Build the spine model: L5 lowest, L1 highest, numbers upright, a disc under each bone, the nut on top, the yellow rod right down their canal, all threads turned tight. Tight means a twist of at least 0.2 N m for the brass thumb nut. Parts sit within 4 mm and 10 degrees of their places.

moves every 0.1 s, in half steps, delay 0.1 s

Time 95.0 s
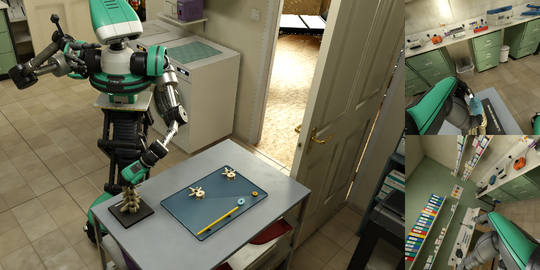C535 R401631546594491468471525407096t515488623i521606624m504606625r487607622l472604602e303683609 L425761528472592529572500569028t515485624i515429625m507455563r490457556l478458551e472730611

Lm500500501
hold
Lt500490499i501509498
Lt500488499i501511498
Lt500494499i501505499
L502498501t501500500i501500500
L500496500t500501500i500499500
L500494500t500502500i500499500
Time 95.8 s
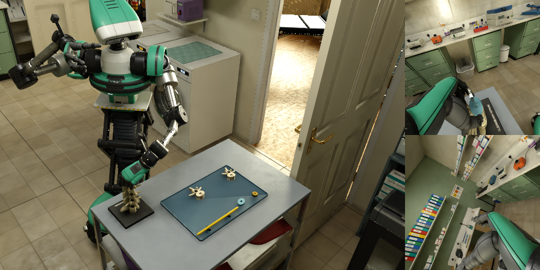C535 R401631546594491468471525407096t515488623i521606624m504606625r487607622l472604602e303684609 L425761528472592528572500569031t516487624i515428625m507455563r490457556l478458551e472730611

L502484497t500502500i500498500
L509470491t500503500i500497500
L518458481t500506500i500490500m500501504r500502503l501502502
L533448467t500504500i500490500m500501507r500503504l500501503
L542450464500494500500t499501500m500501507r500502506l500502506
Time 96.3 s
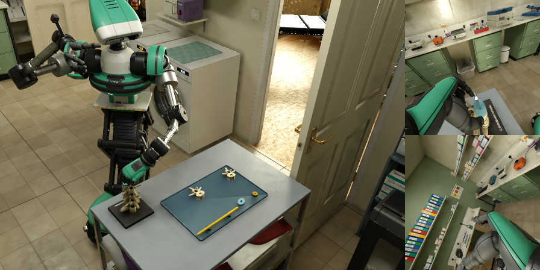C535 R400631546594491468471525407096t515488623i521606624m504606625r487607622l472604602e303683609 L428754525472592528572500569038t516492624i515421625m507456566r490458558l479459552e472724606

L547464472498484499500m500500506
L548486487500470497500r500500502l500500502
L546508508501456498500t500499500m500500503r500500502l501500502
L544520521500446500500r500500502
L544522528498444499500r500500502
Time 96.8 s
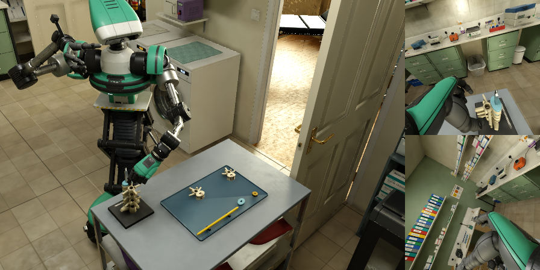C535 R400631546594491468471525407096t515488623i521606624m504606625r487607622l472604602e303684609 L441749521467592520551500586040t515491624i515416625m507456574r490460563l478460558e481729614

L542524527498444499500r500500502l500500501
L540526526501444498500
L539526525501444498500
L539524525501444498500
L540524526501444498500
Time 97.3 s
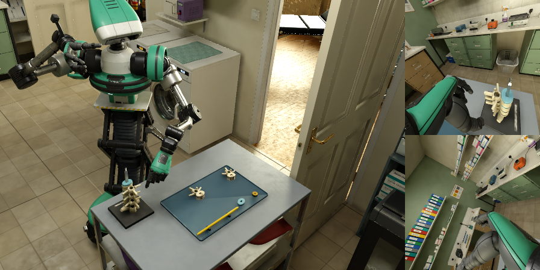C535 R400631546594491468471525407096t515488623i521606624m504606625r487607622l472604602e303684609 L453757528462593498494500600040t515491624i515416625m507456574r490460566l479461559e490739632

L540524526501444498500
L538526526501444498500
L537526524501444498500
L537528524503444500500
L539526525503442500500
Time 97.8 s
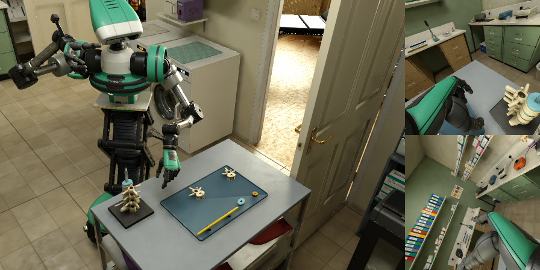C535 R401631546594491468471525407096t515488623i521606624m504606625r487607622l472604602e303684609 L463763534468593481449500586040t515491624i515416625m507456574r490460566l479461559e490745643

L539526525501442498500
L536528525502444497500
L534528524504444498500e476516503
L536528522503442500500
L537528524503442500500
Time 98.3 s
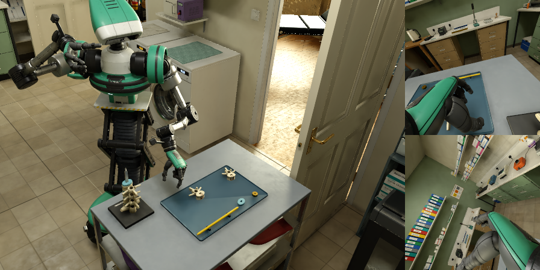C535 R401631546594491468471525407096t515488623i521606624m504606625r487607622l472604602e303684609 L475770541484593466409500542040t515491624i515416625m507456574r490460566l479461559e483751647

L537528524504444498500
L536526522504444498500
L534526521503442500500
L536526522504442501500e471502475
L537526521504442501500
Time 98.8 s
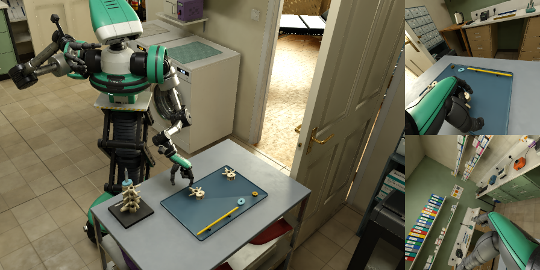C535 R401631546594491468471525407096t515488623i521606624m504606625r487607622l472604602e303684609 L485776546501593464400499495040t515491624i515416625m507456574r490460566l479461559e475753643

L537528521503444500500
L535526520503444500500
L535524520503444500500
L533524519503446500500
L527520517502456501500
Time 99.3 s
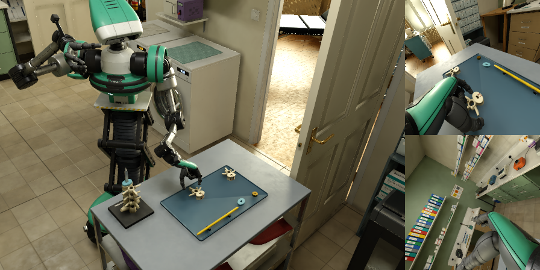C535 R400631546594491468471525407096t515488623i521606624m504606625r487607622l472604602e303684609 L497784552520594472419500441040t515491624i515416625m507456574r490460566l479461559e467752635

L521512512502470501500
L513506506500482500500
hold
hold
hold
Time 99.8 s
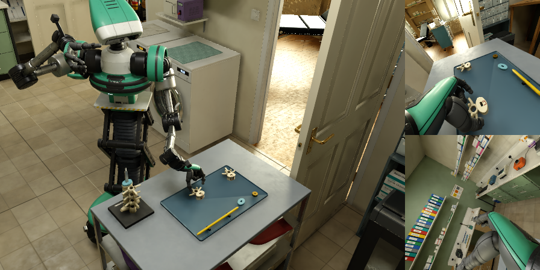C535 R401631546594491468471525407096t515488623i521606624m504606625r487607622l472604602e303684609 L500786554524594476429499429040t515491624i515416625m507456574r490460566l479461559e466751632

L506510499501500498500
L511522498501498498500
L517534497500496500500
L518542498500496500500
L513542499
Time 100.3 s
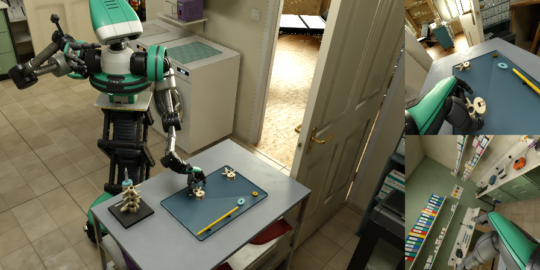C535 R400631546594491468471525407096t515488623i521606624m504606625r487607622l472604602e303684609 L503792554525594477431500428040t515491624i515416625m507456574r490460566l479461559e466750631

L506532499
L503522500
L500512500
hold
L499500502
